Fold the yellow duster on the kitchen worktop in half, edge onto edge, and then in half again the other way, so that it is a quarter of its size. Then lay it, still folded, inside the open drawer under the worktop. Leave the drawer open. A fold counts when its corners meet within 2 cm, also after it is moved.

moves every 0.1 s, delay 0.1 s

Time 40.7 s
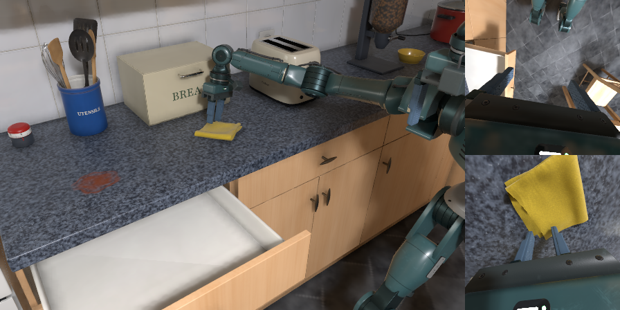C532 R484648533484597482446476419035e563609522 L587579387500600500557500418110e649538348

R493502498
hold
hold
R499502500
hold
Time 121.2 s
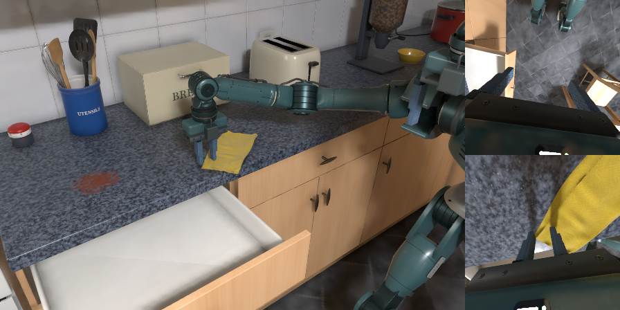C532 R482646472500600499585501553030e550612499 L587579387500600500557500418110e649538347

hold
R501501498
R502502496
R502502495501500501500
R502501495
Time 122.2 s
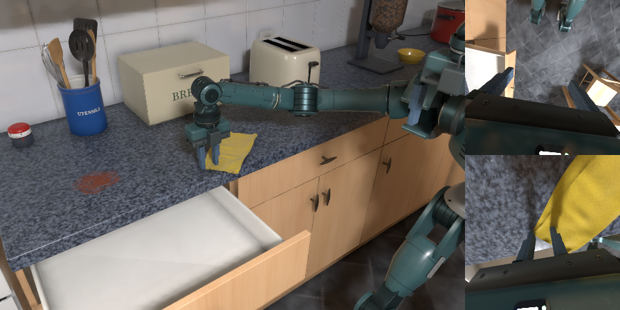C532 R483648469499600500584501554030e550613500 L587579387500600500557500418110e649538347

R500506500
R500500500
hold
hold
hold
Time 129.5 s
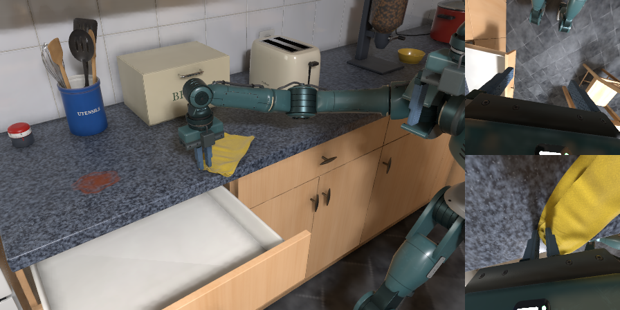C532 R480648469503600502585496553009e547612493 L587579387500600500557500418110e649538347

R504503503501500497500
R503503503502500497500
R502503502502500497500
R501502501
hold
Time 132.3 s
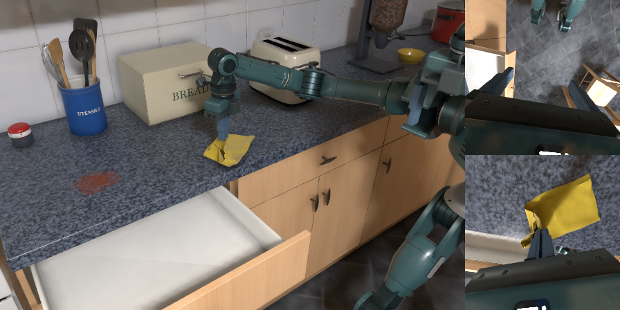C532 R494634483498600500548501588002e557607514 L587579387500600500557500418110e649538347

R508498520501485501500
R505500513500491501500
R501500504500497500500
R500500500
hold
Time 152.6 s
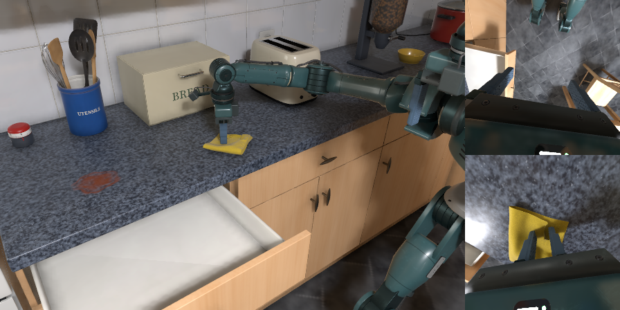C532 R493648504500600500492500600025e564606524 L587579387500600500557500418110e649538347

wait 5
R500501500
R500502500
hold
hold
hold
hold
R500502501
R500502501500500499504
R500502502
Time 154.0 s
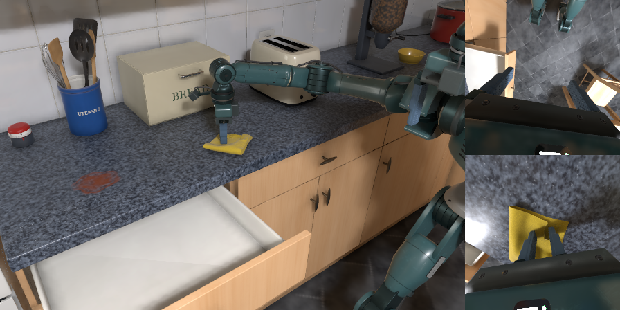C532 R493648504500600500492500600025e564606524 L587579387500600500557500418110e649538347

R499502503500500500509
R499502504
R500502504500500500505
R500502504
R500502504500500500506
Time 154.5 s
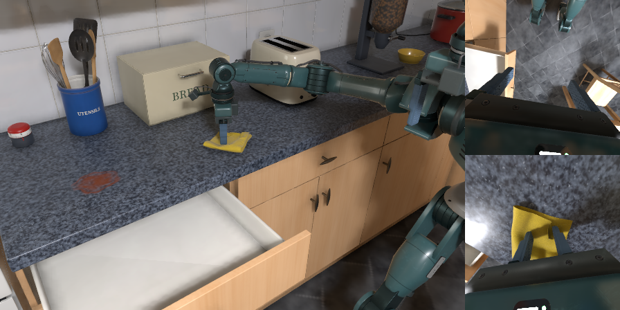C532 R493648505500600500492500600040e565606524 L587579387500600500557500418110e649538347

R499502504
R499502504500500499506
R500502504
R500502504500500500506
R500502505
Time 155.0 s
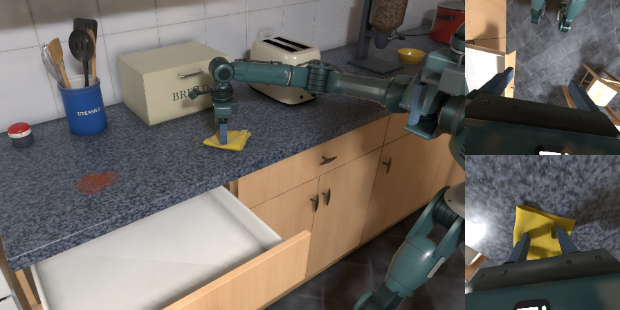C532 R492648506501600500492500600052e564606524 L587579387500600500557500418110e649538347

hold
hold
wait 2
R500503501501500500500
R500503501502500500500
hold
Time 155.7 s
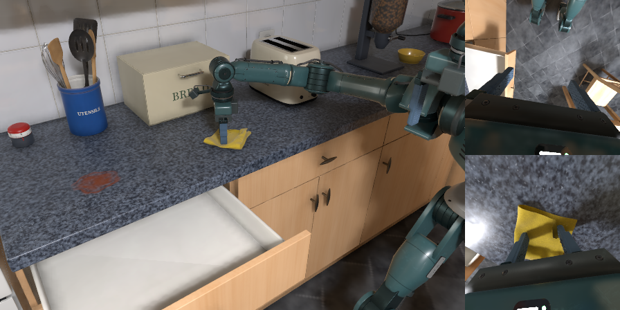C532 R492648507500600501491499600058e565606524 L587579387500600500557500418110e649538347

hold
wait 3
R500502502501501499504
hold
R500502503500502500508
R500502503
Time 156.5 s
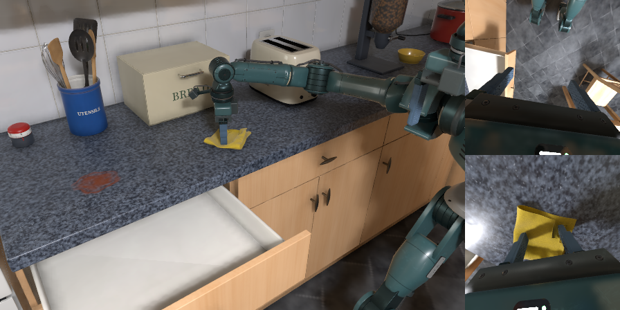C532 R493648508500600502492498600061e565606524 L587579387500600500557500418110e649538347

R500502503500501500506
R500502504501501500500
R500502503501501500500
hold
hold
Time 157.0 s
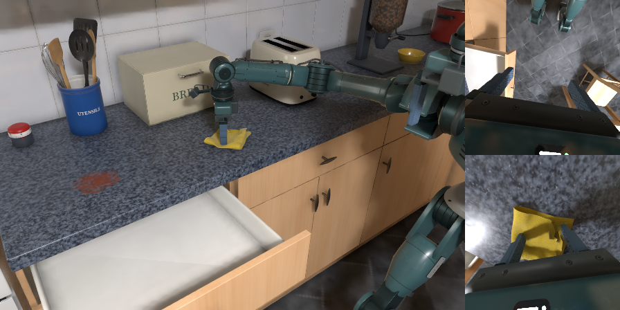C532 R493648509500600502495498600072e565606525 L587579387500600500557500418110e649538347

hold
R500502502502501500500
R500502502506501500500
R500502500507501500490
R500504498505501499490
R500505498502502499500
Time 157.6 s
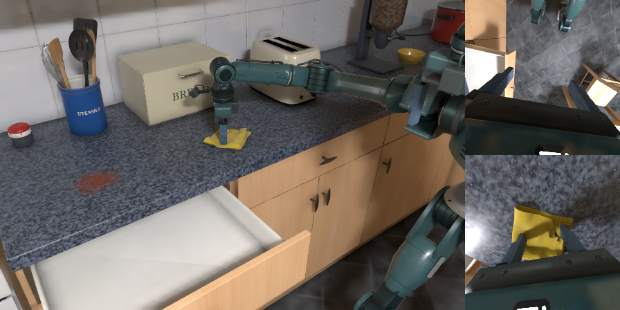C532 R493648509499600507496493600063e565606524 L587579387500600500557500418110e649538347

R500507500498501500500
R500507500495500500500
R500506500496500499500
R500505500498500499500
R500504500500500500503
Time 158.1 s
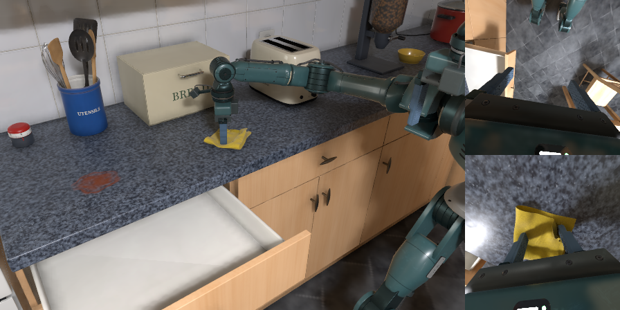C532 R493649508500600501497499600062e565606525 L587579387500600500557500418110e649538347

hold
R500504500500500499500
hold
hold
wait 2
R500504501501500500503
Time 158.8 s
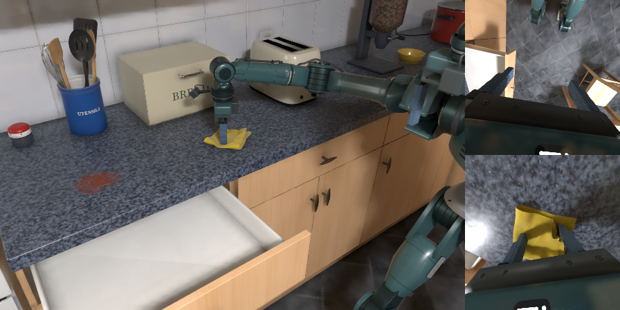C532 R493649508500600501497499600064e565606525 L587579387500600500557500418110e649538347

R500505502
R500505502500500500506
R500505503
R500505503500501499506
R500505504
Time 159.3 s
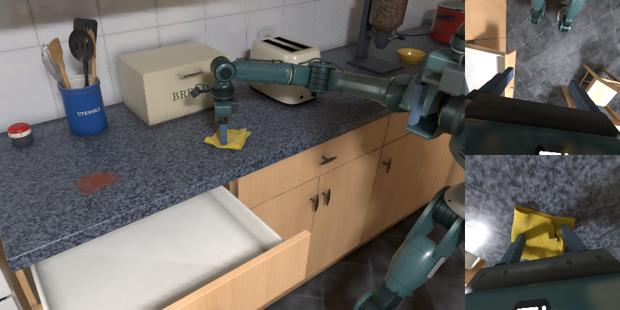C532 R493649509500600501497499600076e566606525 L587579387500600500557500418110e649538347

R500505503500501500505
R500505504
R500505504500500499506
R500505505
hold
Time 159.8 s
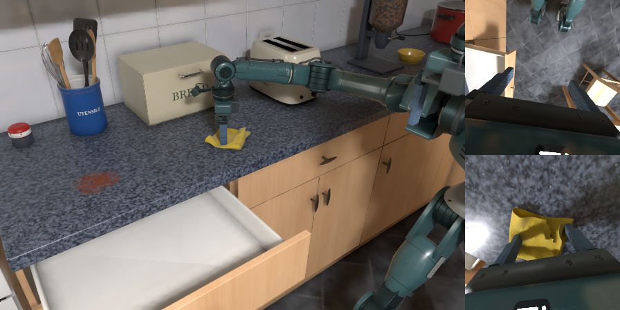C532 R493649511500600500498500600087e566605526 L587579387500600500557500418110e649538347

R500504503501501500500
hold
hold
hold
R500492501
R500485501501500499490
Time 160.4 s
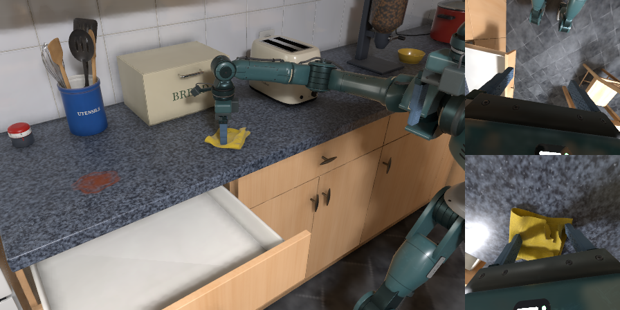C532 R493649511499600500499500600087e566605526 L587579387500600500557500418110e649538347

R499485500500501500490
R499490500500502500475
R498495500
R497498499500501499469
R498499499500502500500
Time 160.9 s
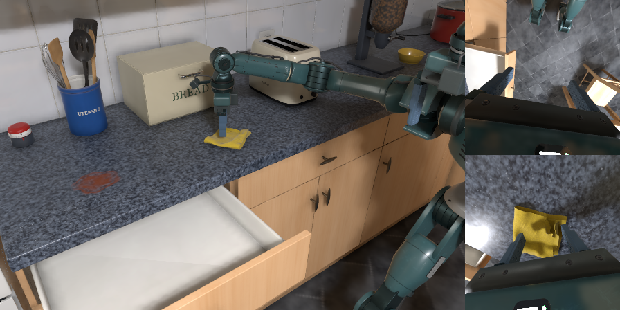C532 R492643511500600500501500600069e565605524 L587579387500600500557500418110e649538347

R498499500500502500473
R498499500500502500500
R498500499
R499501500500501500500
hold
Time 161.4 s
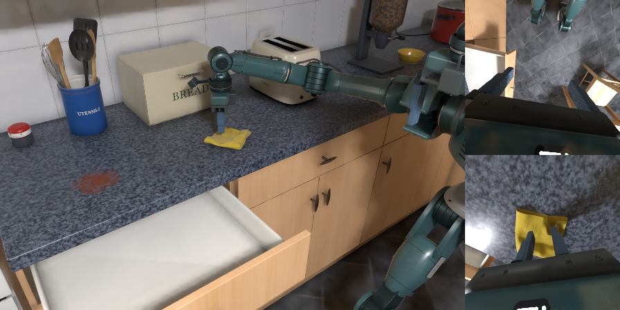C532 R491642511500600500504500600033e563606523 L587579387500600500557500418110e649538347

R500500500
hold
R500501500
R500507500501500500500
R500513500
R500510500
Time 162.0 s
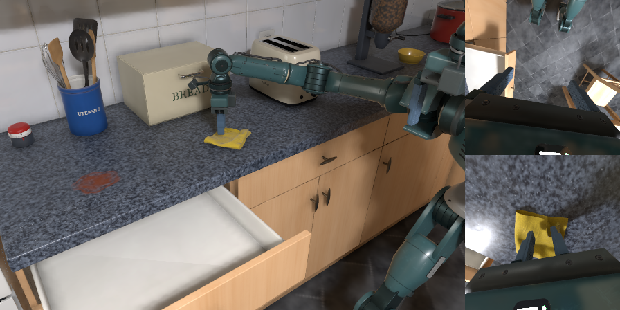C532 R491644511501600501504499600033e563606523 L587579387500600500557500418110e649538347

hold
hold
hold
R500501500
R500502500500501501500
R500504500
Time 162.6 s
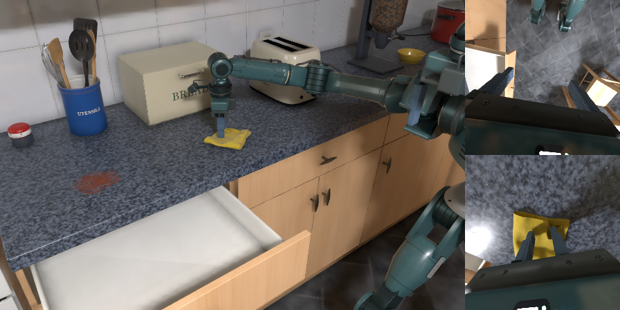C532 R491646511500600501504499600033e564606523 L587579387500600500557500418110e649538347

R500504500
R500504500
R500504500
R500504500
R500504500
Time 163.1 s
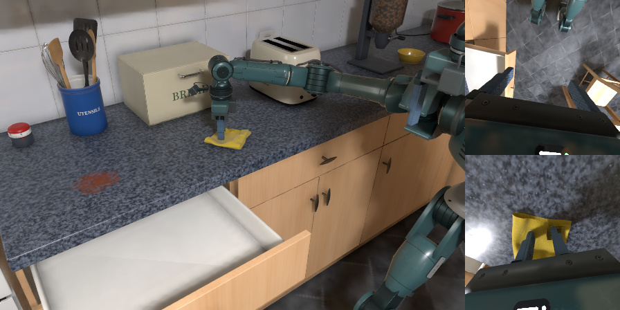C532 R491648511499600501505499600033e565606524 L587579387500600500557500418110e649538347

R500500500
hold
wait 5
R500502500
R500503500
R500503501
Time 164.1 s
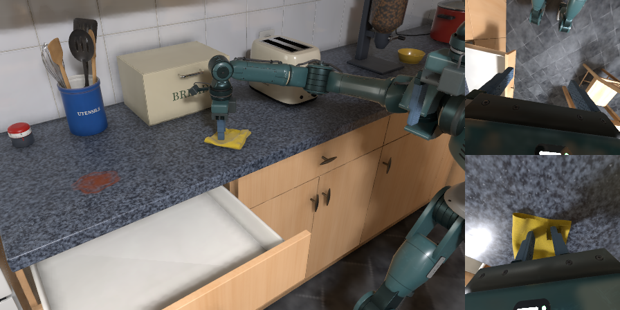C532 R491648511500600501505499600033e565607524 L587579387500600500557500418110e649538347

R500504501500500499500
hold
hold
R500504500501500499500
R500504500503500499500
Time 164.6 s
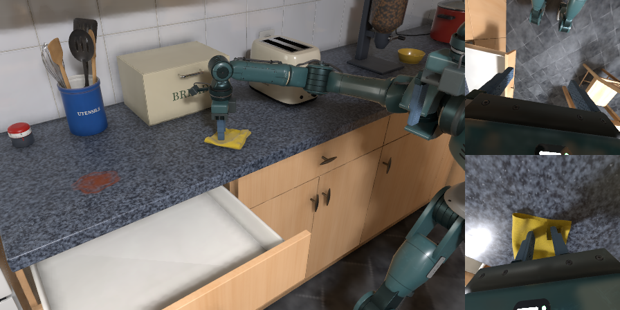C532 R491648511500600501505499600033e564607524 L587579387500600500557500418110e649538347

R500504501503500499506
R500504502
R500504503500500499509
R500505504
R500505503500500500506
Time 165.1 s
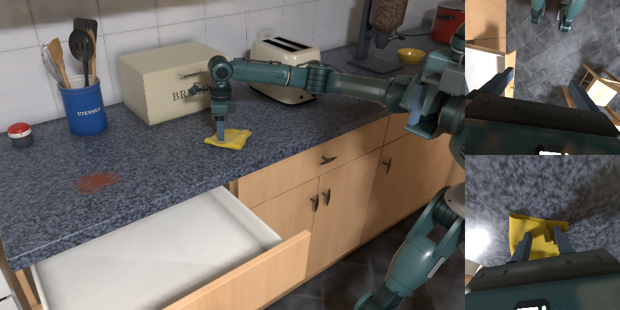C532 R491648512500600503505497600045e564607523 L587579387500600500557500418110e649538347

R501505504500500500500
R500505503500499499507
R500505505
R500505503501500499506
R501505504
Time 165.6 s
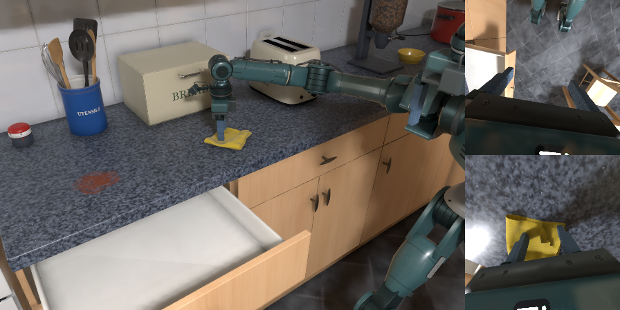C532 R491648513500600502505498600061e564606524 L587579387500600500557500418110e649538347

R500505504500500500506
R500505505
R500504503
R500504503
hold
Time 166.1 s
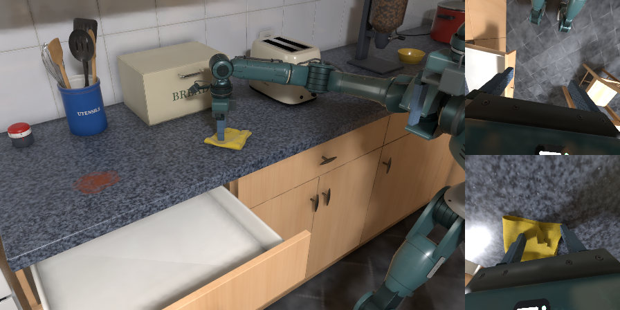C532 R491649515500600501505499600069e565606525 L587579387500600500557500418110e649538347

hold
R500499501497500500500
R501497501495500499494
R503498501496502499500
R505499499499504500500
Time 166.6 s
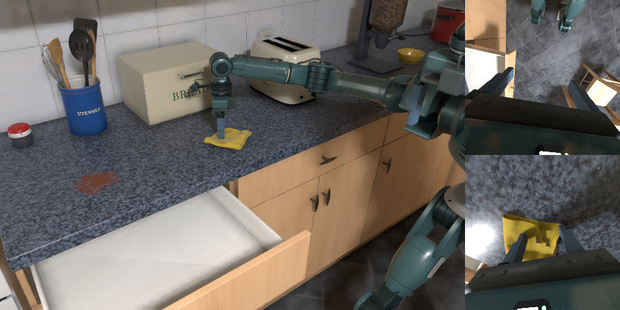C532 R492648515501600496506504600063e565606525 L587579387500600500557500418110e649538347

R504501500501504500500
R501503500
R500503500
R500502500
hold
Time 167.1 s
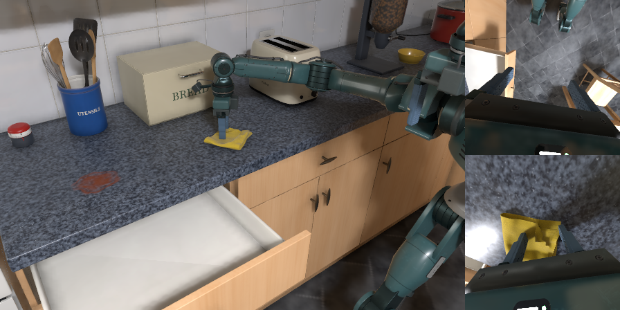C532 R493648515501600496510504599063e567605526 L587579387500600500557500418110e649538347

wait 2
R499502499500500501500
hold
R499503499
R499503499500499500492
R500502501
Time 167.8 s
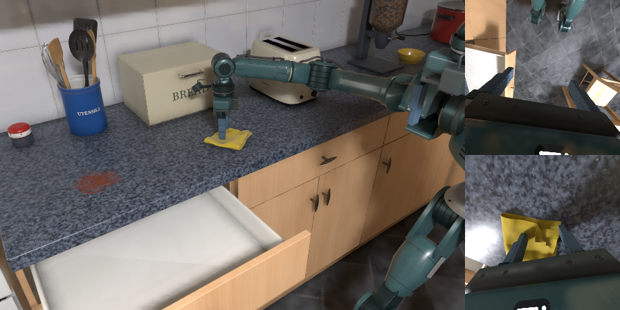C532 R493649515500600497510503599063e567605527 L587579387500600500557500418110e649538347

R500503503499500500490
R500503504499500500492
R500502504500500500490
R500502504499500500492
R500503505499500500490
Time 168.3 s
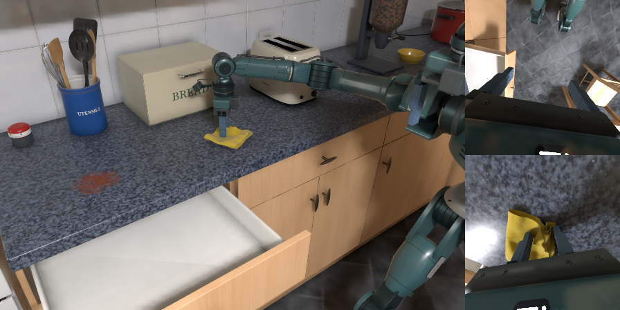C532 R493649516500600497510503599042e567605527 L587579387500600500557500418110e649538347

R500503505499500500500
R500502504
hold
hold
hold
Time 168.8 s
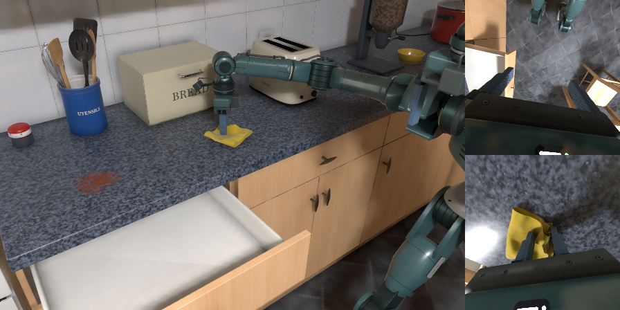C532 R493649518499600496510505599032e568604527 L587579387500600500557500418110e649538347

R500502500500500500508
R500502498
R499503496501500500513
R499503496
R499502496500500499508
R499502495
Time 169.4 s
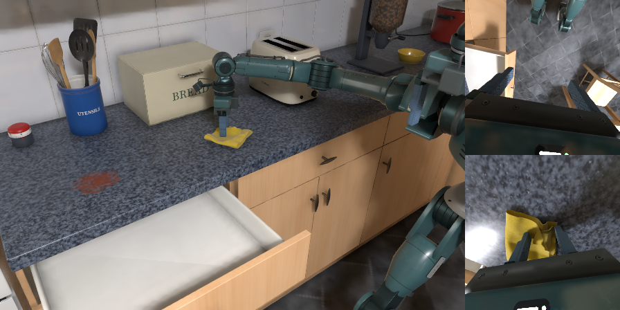C532 R493649517499600497510503599049e568604527 L587579387500600500557500418110e649538347

R499503495500500500507
R499503495
R499503497
hold
hold
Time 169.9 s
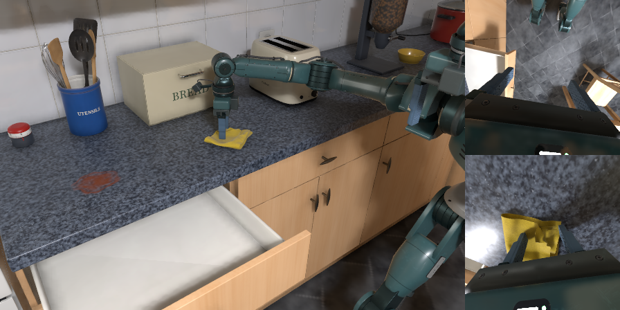C532 R493649515500600497510503599063e567605527 L587579387500600500557500418110e649538347

hold
R500492499
R500483498500499500490
R500482496500499500492
R500486493501498500484
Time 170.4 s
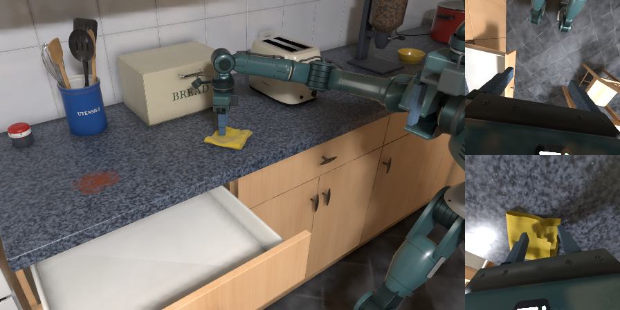C532 R493644515500600497509503600054e566605526 L587579387500600500557500418110e649538347

R499492490502496500500
R499497487502495500479
R500499486502496499500
R500500487502496499483
R500500486502495500500
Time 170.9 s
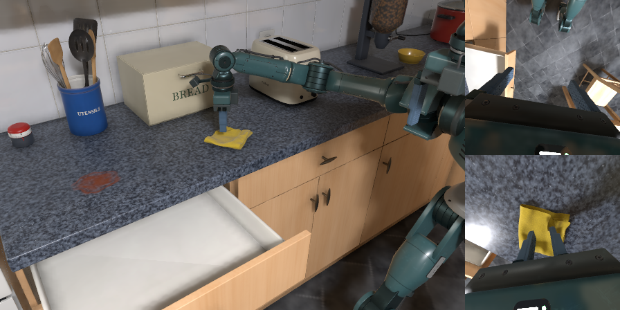C532 R493641508500600501502499600025e564606524 L587579387500600500557500418110e649538347

R500500487502495500500
R500500492
hold
hold
R500506502
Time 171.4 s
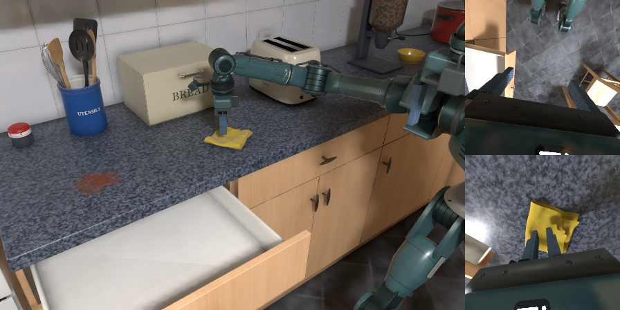C532 R493641504500600503497497600016e563607522 L587579387500600500557500418110e649538347

R500511503
R501513504501500500500
R500510503
R500506502
R500502501500501500500
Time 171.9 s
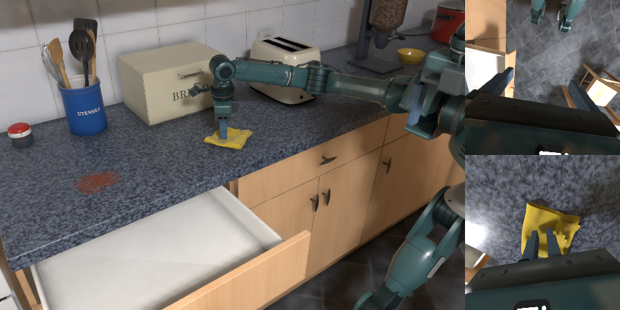C532 R493646505500600504497496600016e564607523 L587579387500600500557500418110e649538347

hold
hold
R500501499
R500503499
R500504499
R500504500
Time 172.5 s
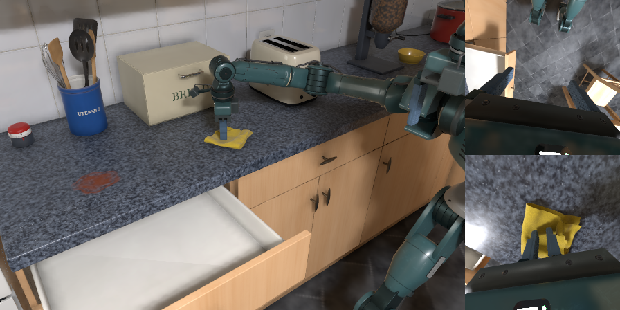C532 R493647505500600504498496600016e564607523 L587579387500600500557500418110e649538347

R500504500
R500504500
R500504500
R500504500501500500497
R500500500500500500496
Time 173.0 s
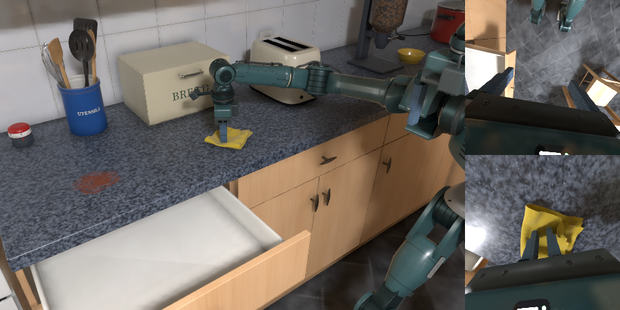C532 R493649505500600504498496600016e564607524 L587579387500600500557500418110e649538347

hold
hold
hold
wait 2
R500501500501500500500
R500502500
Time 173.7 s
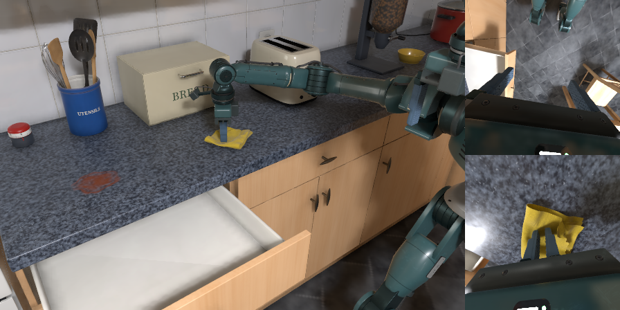C532 R493648505500600504498496600012e564607524 L587579387500600500557500418110e649538347

R500503500501500500505
R500503502
R500503503500499500511
R500504503
R500504503499500499506
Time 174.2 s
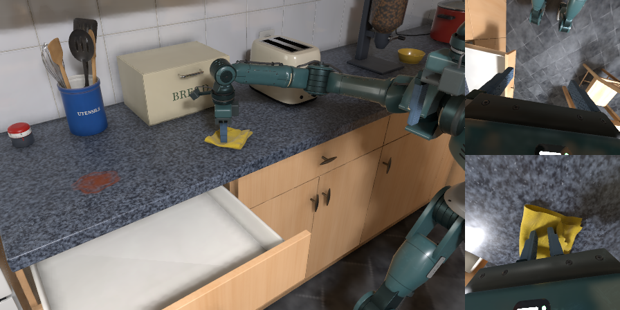C532 R493648506499600505498495600023e565607524 L587579387500600500557500418110e649538347

R500504504
R499504503500500500507
R499504505500500500500
R500504504500500500506
R500504504
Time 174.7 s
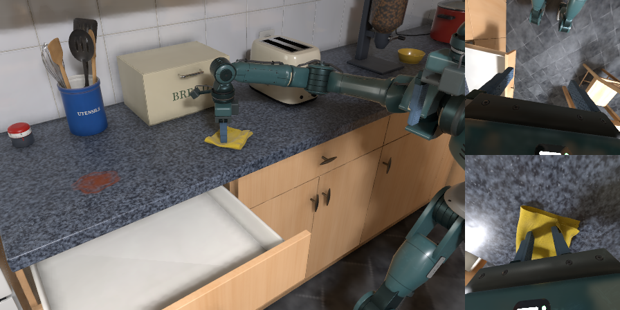C532 R493649508500600503497497600036e565607524 L587579387500600500557500418110e649538347

R500505503500500499500
hold
hold
R499504502501500500505
R499504503
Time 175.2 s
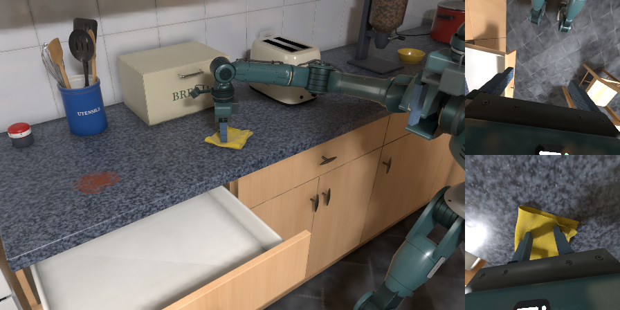C532 R493649508500600502497498600042e565607525 L587579387500600500557500418110e649538347

R500504503501500500507
R500505504
R500505503500500500506
R500504504
R499504503500499499506
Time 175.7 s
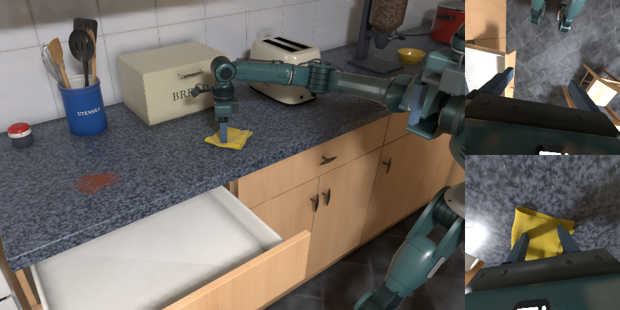C532 R493649510499600502498498600058e566606525 L587579387500600500557500418110e649538347

R499504505
R500505504500500500507
R500504505
R500504503501500499505
R500505504501500499500
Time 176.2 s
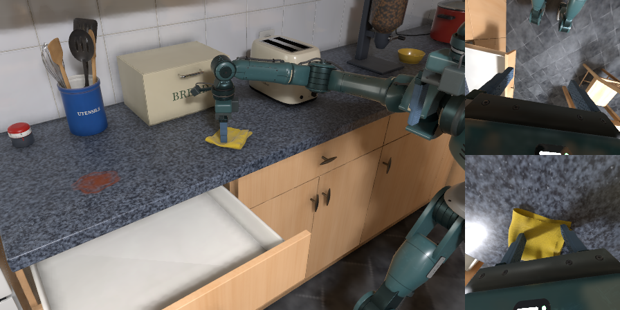C532 R493649512499600501497499600070e566606526 L587579387500600500557500418110e649538347

R500505503
hold
hold
R500494501
R500487502500501500495
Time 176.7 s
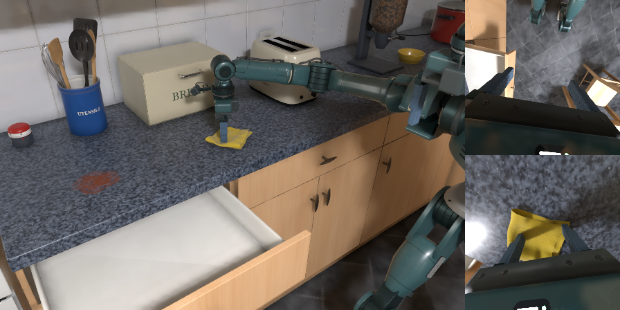C532 R493649513500600501497499600075e566606526 L587579387500600500557500418110e649538347

R502483498500503500500
R506482495500506500489
R509486491499509500500
R510492490499511500500
R507496493500508499500
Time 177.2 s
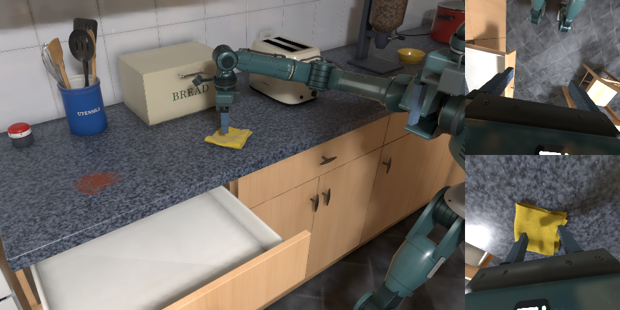C532 R495641511500600501506499600060e567604526 L587579387500600500557500418110e649538347

R503499497
hold
hold
R497500501499508501493
R495501503499515501485
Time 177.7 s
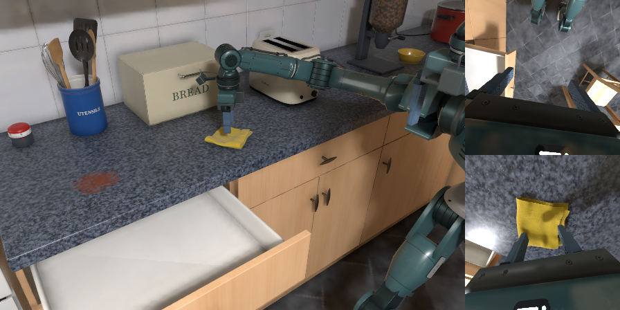C532 R497640509501600501513499599060e567604527 L587579387500600500557500418110e649538347

R494504504499518501500
R495506504499517500500
R497512503500512500500
R498515501500506500500
R499511501
